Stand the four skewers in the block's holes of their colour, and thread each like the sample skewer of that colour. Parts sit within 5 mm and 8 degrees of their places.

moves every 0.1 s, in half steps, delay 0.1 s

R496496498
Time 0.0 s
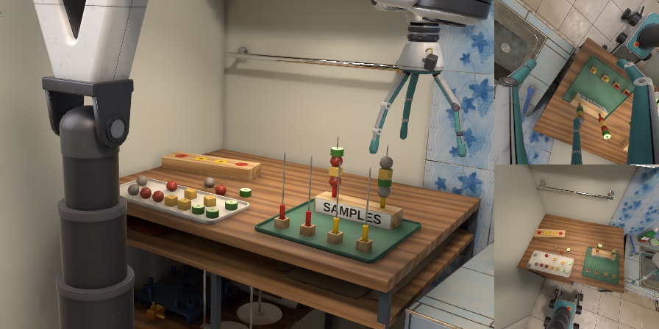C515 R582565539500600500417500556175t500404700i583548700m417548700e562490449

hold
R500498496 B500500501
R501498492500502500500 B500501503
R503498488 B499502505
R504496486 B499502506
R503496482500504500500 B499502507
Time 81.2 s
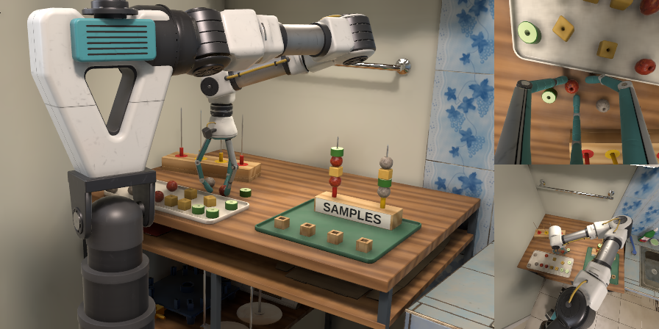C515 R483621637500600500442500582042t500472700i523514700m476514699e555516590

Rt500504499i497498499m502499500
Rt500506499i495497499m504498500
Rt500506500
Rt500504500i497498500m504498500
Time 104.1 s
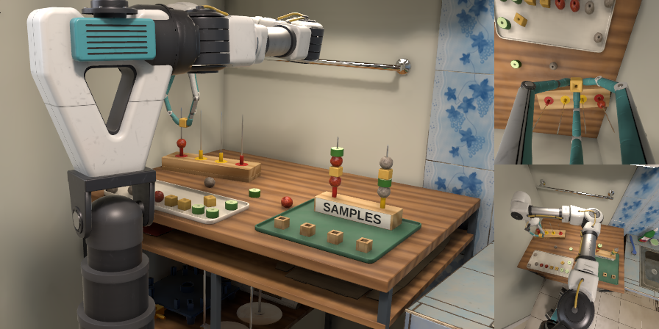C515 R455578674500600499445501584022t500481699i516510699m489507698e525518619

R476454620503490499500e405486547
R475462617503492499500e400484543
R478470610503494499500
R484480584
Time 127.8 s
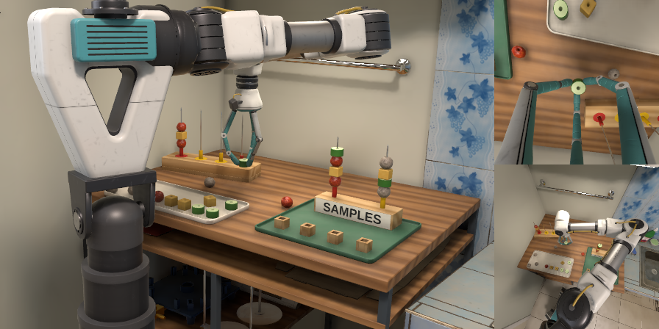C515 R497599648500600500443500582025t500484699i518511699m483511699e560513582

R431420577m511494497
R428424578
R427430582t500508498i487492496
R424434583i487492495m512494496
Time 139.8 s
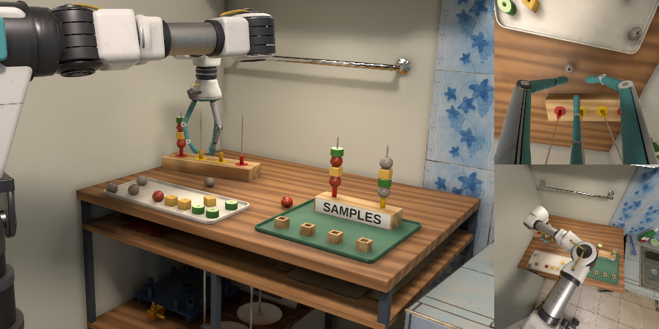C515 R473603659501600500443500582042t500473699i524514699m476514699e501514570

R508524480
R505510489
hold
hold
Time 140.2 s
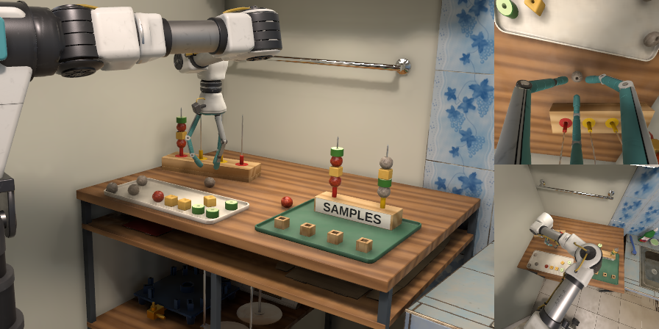C515 R475608655500600500443500582042t500473699i524514699m476514699e502513568

hold
R498514495
R496530494
R495548491
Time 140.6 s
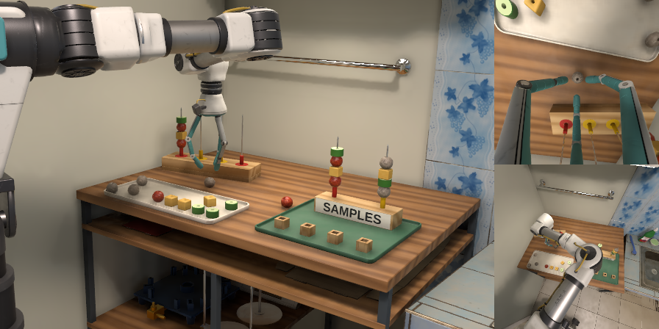C515 R475610655500600500443500582042t500473699i524514699m476514699e502513569

R496554494
R498550495
R500540496
R499522497
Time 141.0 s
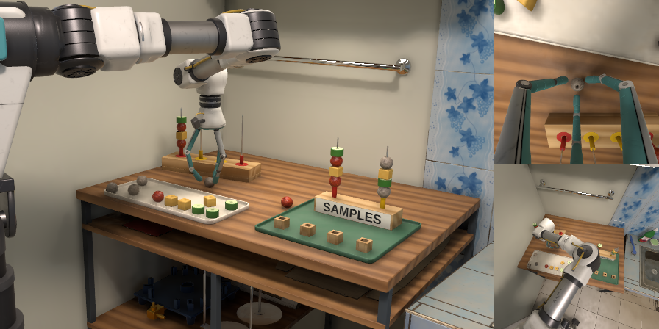C515 R475619655500600500443500582042t500473699i524514699m476514699e501514571

hold
hold
Rt500502500i498499500m502499500
Rt500504500i496498500m504498500
Rt500504500i496498500m504498500
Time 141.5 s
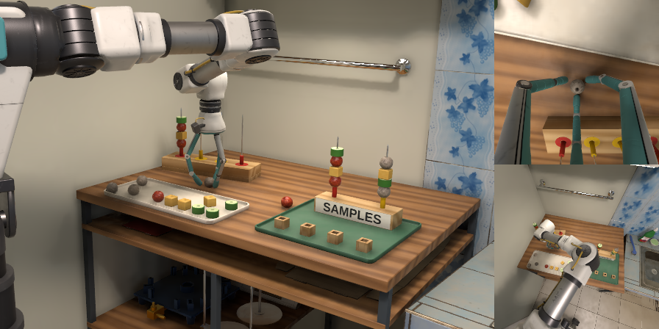C515 R475621655500600500443500582040t500474699i523513699m477513699e500514571

Rt500504500i496498500m504498500
Rt500504500i496498500m504498500
Rt500502499i497498499m502498499
Rt500506499i492495498m508495498
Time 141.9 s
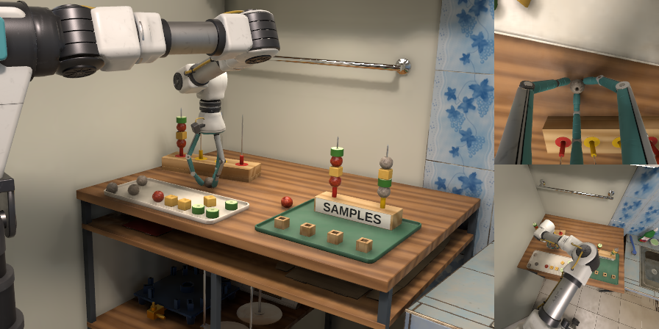C515 R475621655500600500443500582029t500480699i518511699m482511699e500514571

Rt500501500i499499500m501499500
Rt500504500i494497499m506497499
Rt500508498i489494497m511494497
Rt500510496i486492495m513493495
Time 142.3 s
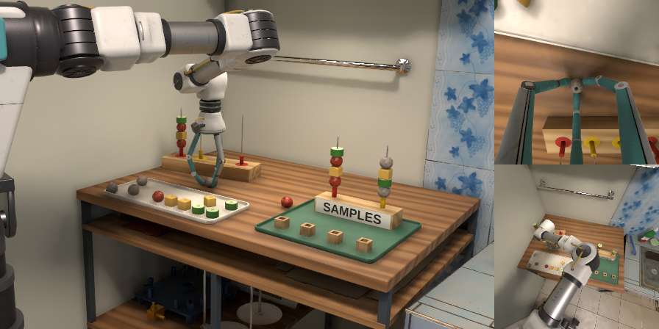C515 R475621655500600500443500582027t500480699i517510699m483510699e500514571

hold
Rt500508498i488493496m511494496
Rt500508498i487493495m511494496
hold
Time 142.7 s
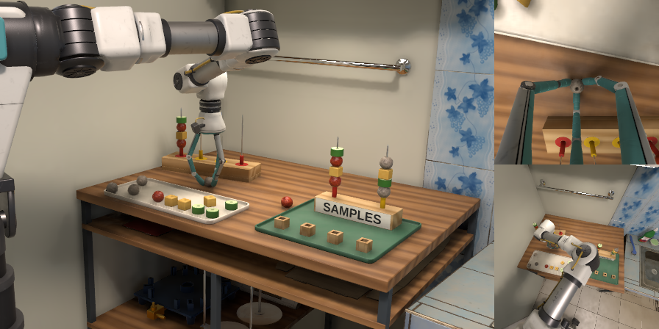C515 R475621655500600500443500582024t500482698i516509699m484509699e500514571

hold
R499478497
R497454501
R496418509e504500495
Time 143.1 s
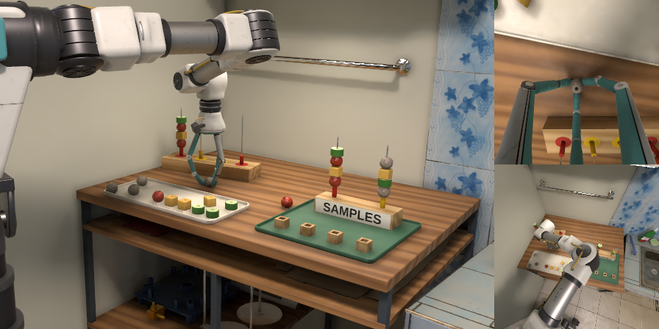C515 R475619655500600500443500582024t500482698i516509699m484509699e501514571

R494394519e499504502
R491378531e492508514
R489378541
R487380551
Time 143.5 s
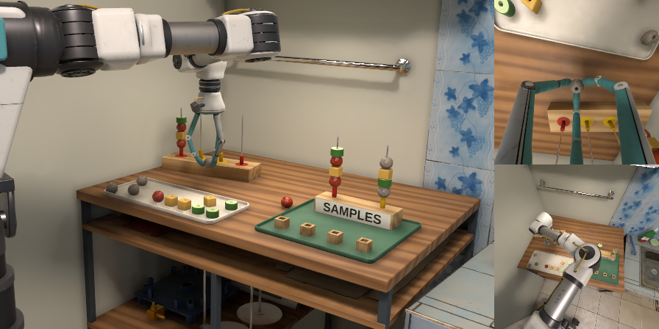C515 R474602659500600501443500582024t500482698i516509699m484509699e500514571

R485386561
R481390570
R480398578
R478408588
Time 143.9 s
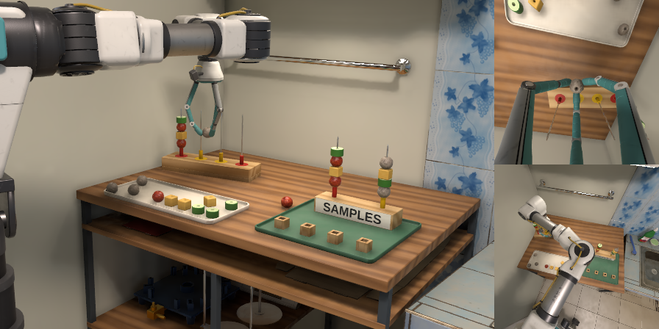C515 R471583670500600500443500582024t500482698i516509699m484509699e493516581

R478420595
R475440600
R474460598e364488602
R478478578e380480580
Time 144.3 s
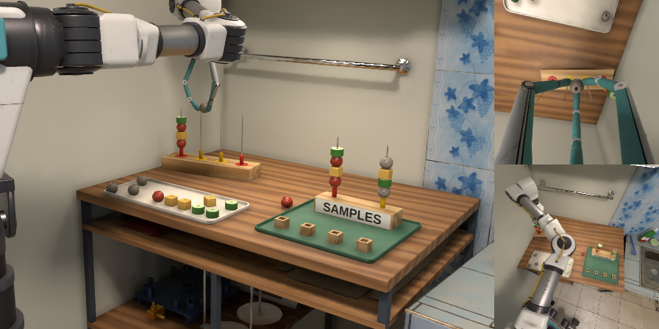C515 R468570687499600500443500582024t500482698i516509699m484509699e474516598

R485490550e408484555
R494494524e444492531
R499496508
Rm512495496
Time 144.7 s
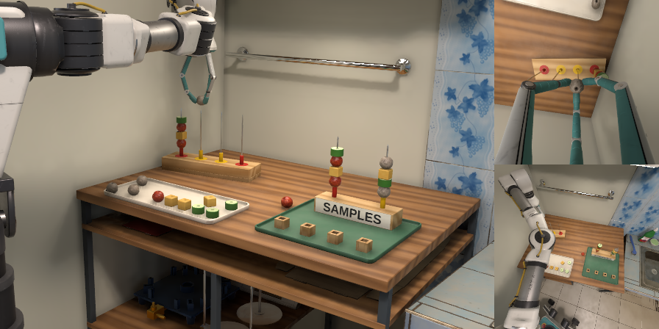C515 R466569697500600500443500582024t500482698i516509699m484509699e464514605

hold
hold
hold
hold
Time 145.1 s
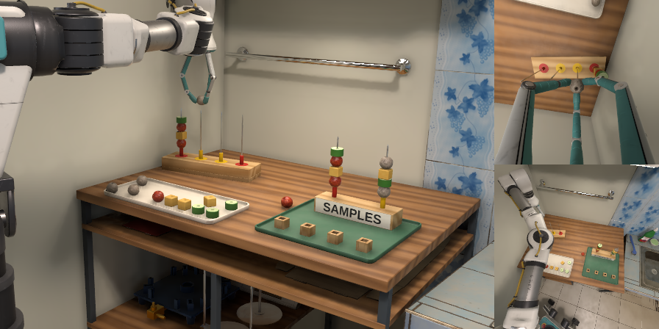C515 R466569697500600500443500582024t500482698i516509699m485509699e463514605

hold
hold
R497498492
hold
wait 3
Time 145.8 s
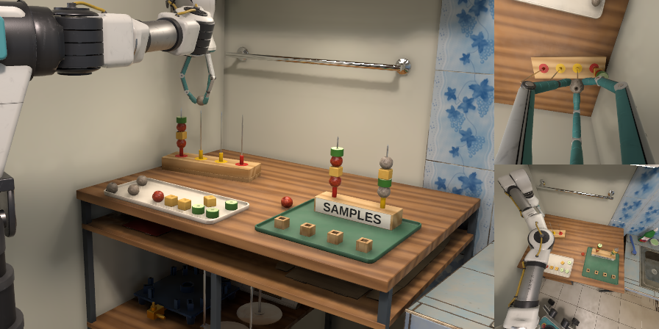C515 R466569697500600500443500582024t500482698i516509699m485509699e464514605

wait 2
R497502497
R496508498
R496514498
R497518497
R499522493
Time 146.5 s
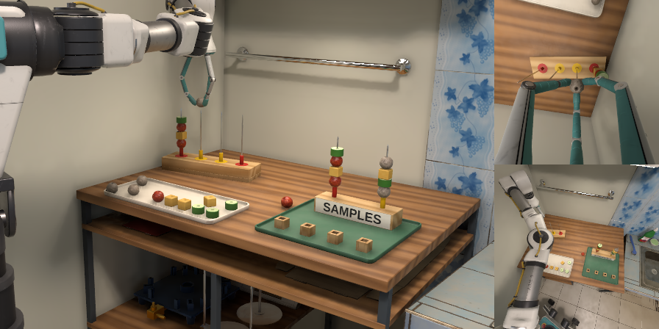C515 R465571698500600500443500582024t500482698i516509699m485509699e463515605

R499528493
R499546493
R500568496
R500590494
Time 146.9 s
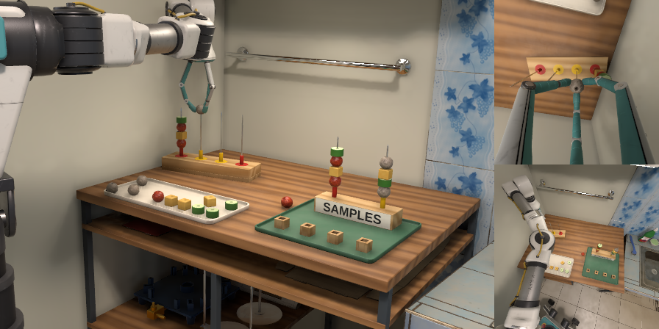C515 R465579698501600500443500582024t500482698i516509699m485509699e465518604

R500600496
R498600495
R498594495
R499574493e486522507
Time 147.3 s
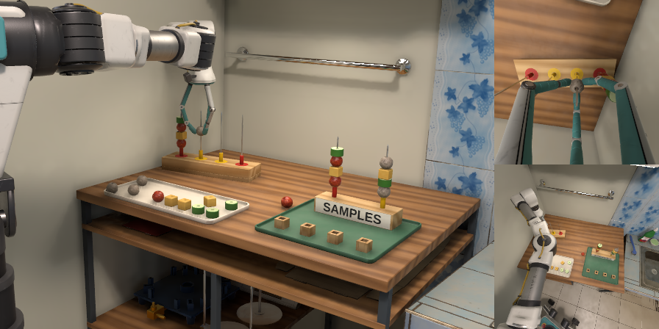C515 R465595698500600500443500582024t500482698i516509699m485509699e465523604

R500552494e484516508
R500524494
hold
hold
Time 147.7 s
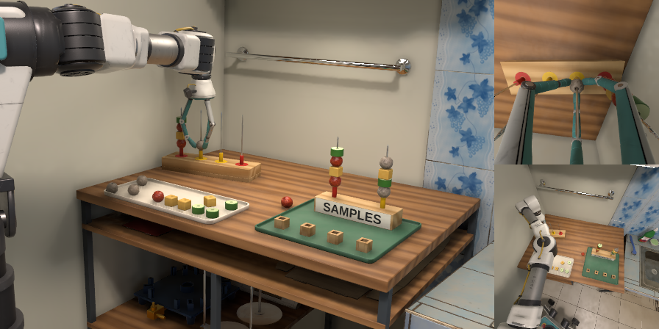C515 R465604698500600500443500582024t500482698i516509699m485509699e465526604

hold
Rt500506498i490494496m509496497
Rt500502499i497498499m503498499
Rt500499500i501500500m499500500
Rt500499500i501501500m499501500
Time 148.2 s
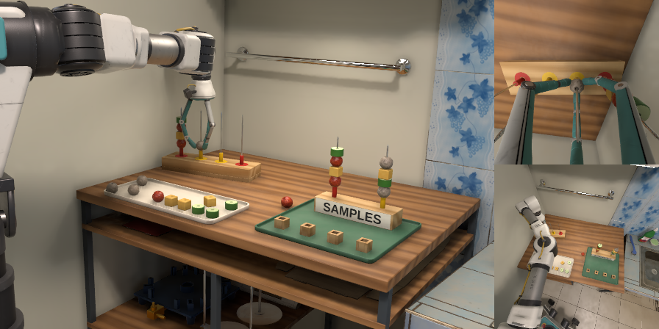C515 R465604697500600500443500582025t500481698i517509699m484509699e465526604

Rt500498500i501501500m498501500
Rt500498500i501501500m498501500
Rt500495500i504503500m495503500
Ri505503500
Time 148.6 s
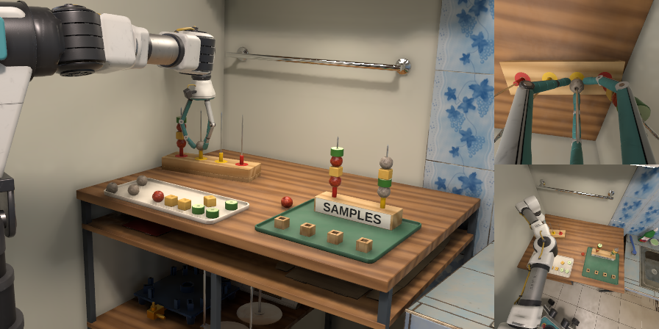C515 R465604697500600500443500582030t500478698i519511699m482511699e465526604

Rt500496501m496502500
hold
Rt500498501m499501501
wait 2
R498474495
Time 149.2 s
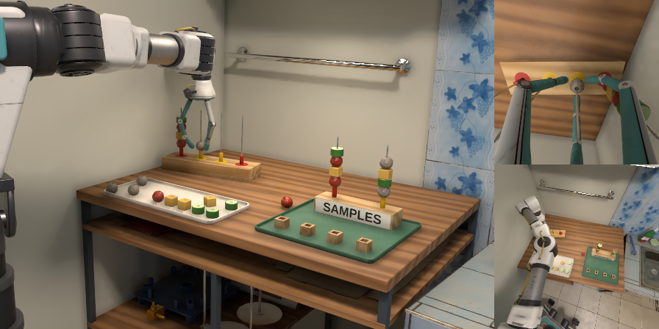C515 R465604697500600500443500582042t500473700i523514699m477514700e465526604

R498448495
R498408495
R498382495
R498374495
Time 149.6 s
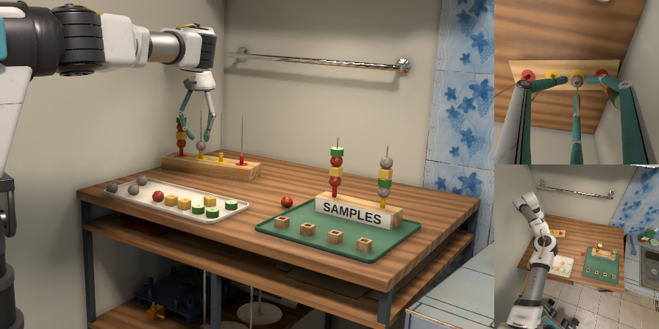C515 R465592698500600500443500582042t500473700i523514699m477514700e466522603

R499382491t500499500i501500500m499500500
R509406473
R522430453
R542456420
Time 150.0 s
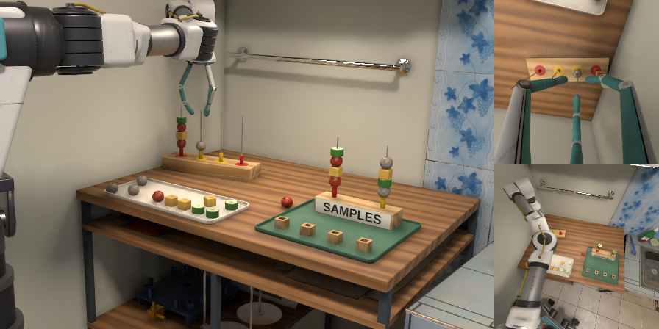C515 R467575695500600500443500582043t500472700i524514699m476514700e469517602

R557476396499504502500
R562494378499512502500
R560510371499520502500
R552522370497526501500
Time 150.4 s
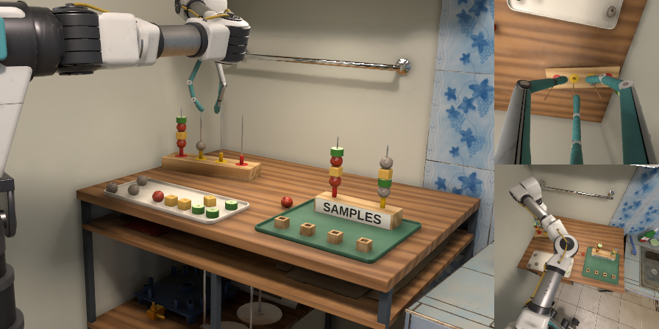C515 R476573676501600501447499585043t500472700i524514699m476514700e490516585

R546532370497532501500e589482385
R540540369499536502500e577482383
R533546369499538502500e567484387
R529550369499540502500
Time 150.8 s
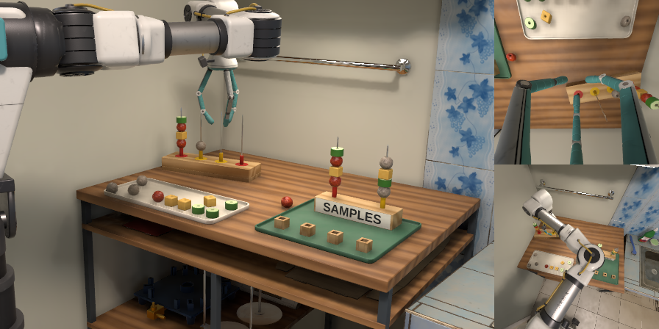C515 R484580654501600501466499594043t500472700i524514699m476514700e505512563

R521554372498540504500
R518560373499540502500
R516562374497538501500
R515566376497536501500e523484397
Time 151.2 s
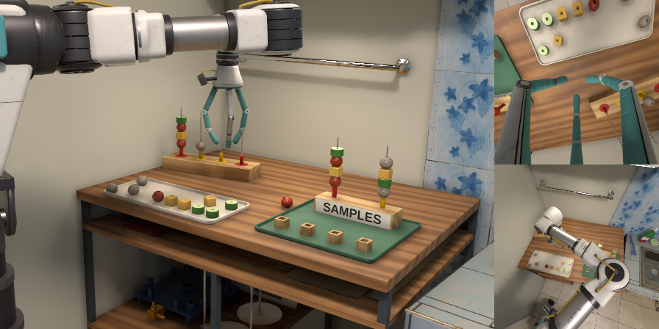C515 R487590633501600501489499599043t500472700i524514699m476514700e512508543

R514568378499532502500e517488401
R515570385499526502500e513490408
R513568395499520502500e508494423
R512556420499512502500
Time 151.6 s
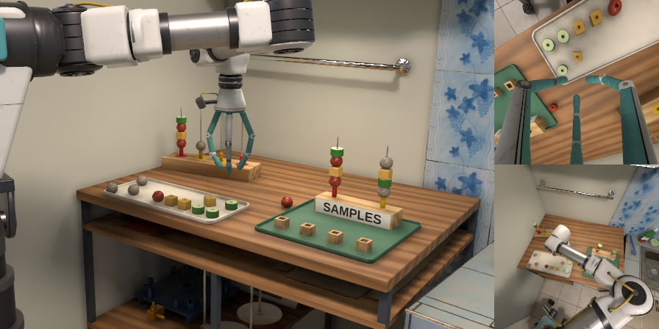C515 R490602613500600500506500600043t500472700i524514699m476514700e515506526

R507538447
R505520472500502500500
hold
R500502494
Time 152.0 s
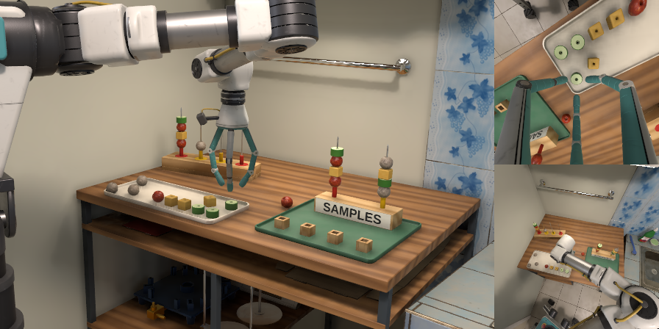C515 R491608606500600500508500600043t500472700i524514699m476514700e515505521

hold
hold
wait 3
R499498502
R498498504
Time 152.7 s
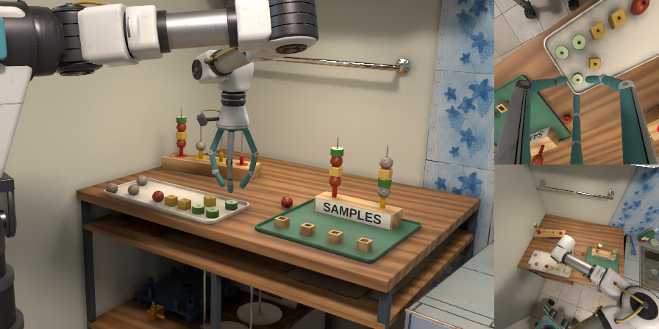C515 R491608606500600500508500600043t500472700i524514699m476514700e515505521

hold
hold
hold
R497514501
R499530502
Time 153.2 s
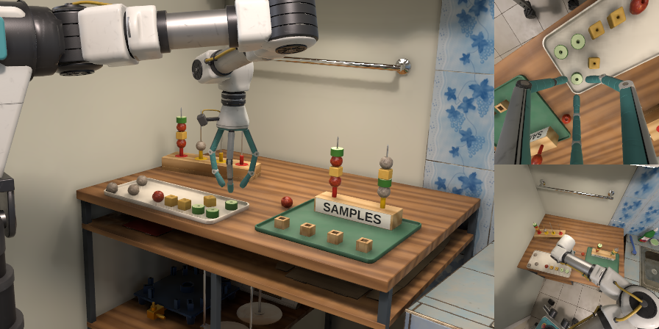C515 R491608606500600500508500600043t500472700i524514699m476514700e515505522

R499548502
R497552501e499516528
R497548501e500516522
R498538499
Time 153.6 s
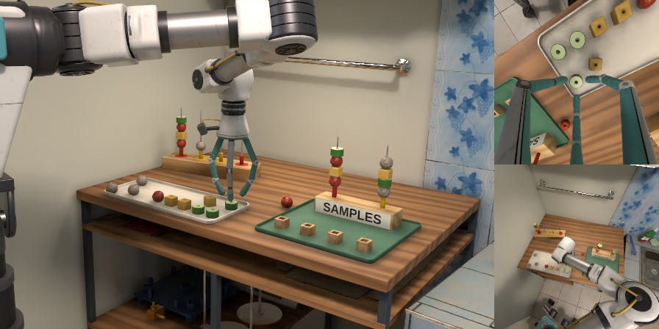C515 R491616607500600500508500600043t500472700i524514699m476514700e515507525

R498522499
hold
hold
Rt500503500i498499500m503498500
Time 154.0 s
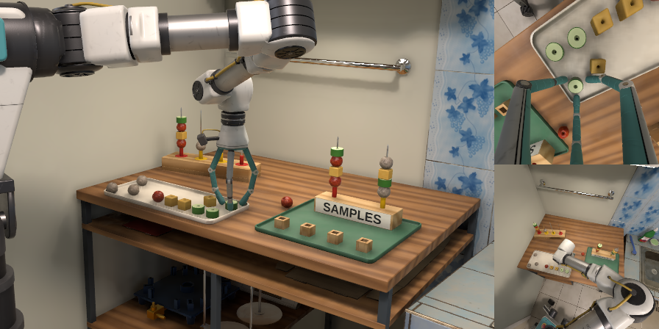C515 R491620607500600500508500600043t500472700i524514699m476514700e515508526

Rt500505500i496498500m505497500
Rt500505500
Rt500505500i496498500m505497500
Rt500504500i496498500
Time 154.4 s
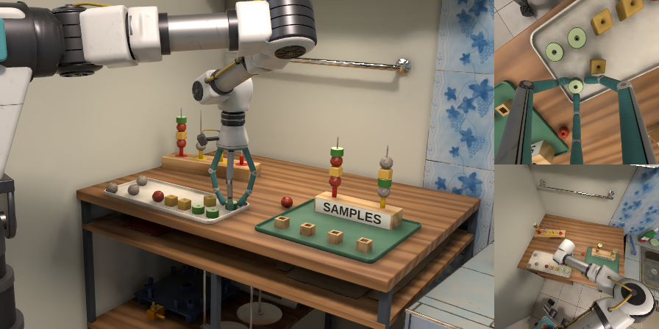C515 R491620607500600500508500600032t500478700i520511699m481511700e515508526

Rt500501499i499500500m502499499
Rt500505499i494497499m507496498
Rt500509498i489494497m512493496
Rt500511497i486492495m514492495
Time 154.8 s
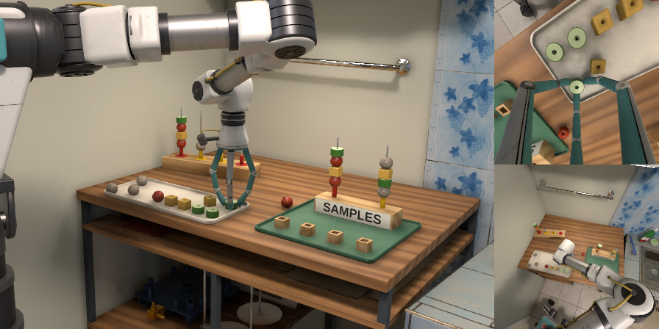C515 R491620607500600500508500600027t500480699i518510699m484510699e515508526

hold
Rt500509497i489493496m512493496
hold
Rt500509497i488493496m513492495
hold
